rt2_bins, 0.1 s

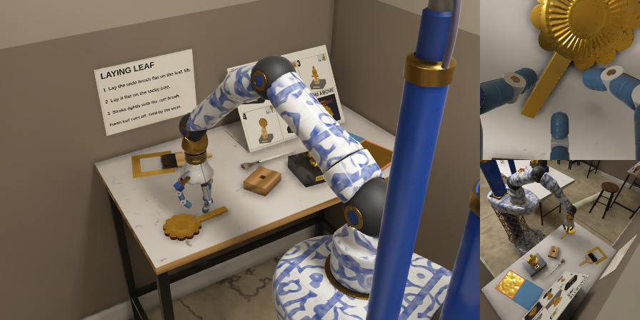R 605 -29 859, 0 0 -100, 97 -25 0, 46, tips 0 -31 147, 27 15 146, -27 15 146. Base. Camera -294 720 1763, 59 -60 -55, -73 -69 -3

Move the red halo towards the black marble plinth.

0 127 125 126 128 128 128 171 128 128 128 128 128 128 128 128 128 128 128 128
